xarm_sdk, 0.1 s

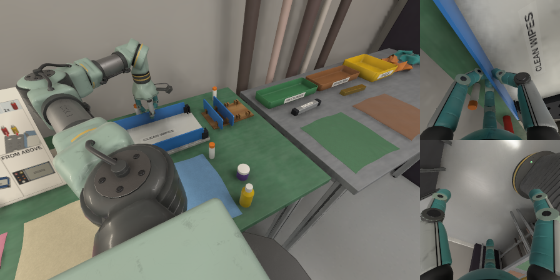R 264 -537 250, 0 0 -100, 0 100 0, 142, tips 0 -82 147, 71 41 147, -71 41 147. L 143 740 49, -2 1 -100, 2 -100 -1, 0, tips 0 11 146, 6 -3 145, -4 -3 146. Base. Head 62 45. Camera 61 72 527, 33 62 -71, 88 -47 0
right.set_servo_cartesian([264.4, -536.6, 250.2, 180.0, -0.1, 180.0])
right.set_gripper_position(850)
right.move_thumb(0.0, -81.8, 146.7)
right.move_index(70.7, 40.8, 146.7)
right.move_middle(-70.7, 40.8, 146.7)
left.set_servo_cartesian([143.2, 740.1, 48.8, -179.3, 1.0, 1.3])
left.set_gripper_position(0)
left.move_thumb(0.0, 11.2, 145.5)
left.move_index(5.9, -3.3, 145.2)
left.move_middle(-3.8, -3.5, 146.3)
base.move(0.0, 0.0, 0.0)
head.move(61.9, 44.9)

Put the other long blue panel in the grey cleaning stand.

right.set_servo_cartesian([264.4, -536.0, 250.6, 179.9, -0.1, 180.0])
left.set_servo_cartesian([142.8, 740.6, 49.3, -179.3, 1.1, 1.2])
left.move_thumb(0.0, 12.4, 145.6)
left.move_index(7.0, -4.3, 145.3)
left.move_middle(-5.0, -4.5, 146.4)
base.move(0.1, -0.1, 0.0)
